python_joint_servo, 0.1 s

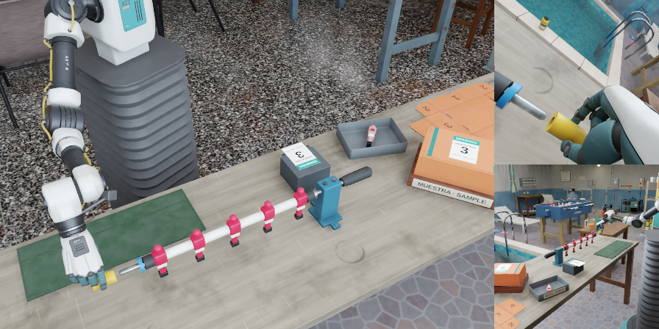R joints 38 34 59 25 -63 3, 575 -549 121, -1 0 -100, 94 -34 -1, 11, tips 18 29 124, 19 65 125, 6 45 63, -10 43 56, -22 41 51. Torso joints 387. Base. Camera 1281 -770 1060, -52 53 -67, 73 68 -2
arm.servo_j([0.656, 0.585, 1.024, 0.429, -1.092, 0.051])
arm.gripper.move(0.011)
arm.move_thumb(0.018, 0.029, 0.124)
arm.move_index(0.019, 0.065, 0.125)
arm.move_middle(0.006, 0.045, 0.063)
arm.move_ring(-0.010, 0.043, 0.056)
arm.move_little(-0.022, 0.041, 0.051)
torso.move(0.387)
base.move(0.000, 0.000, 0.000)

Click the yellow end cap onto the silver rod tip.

arm.servo_j([0.644, 0.559, 1.063, 0.395, -1.110, 0.072])
arm.gripper.move(0.000)
arm.move_thumb(0.022, 0.058, 0.112)
arm.move_index(0.021, 0.037, 0.113)
arm.move_middle(0.006, 0.045, 0.062)
arm.move_little(-0.021, 0.041, 0.051)
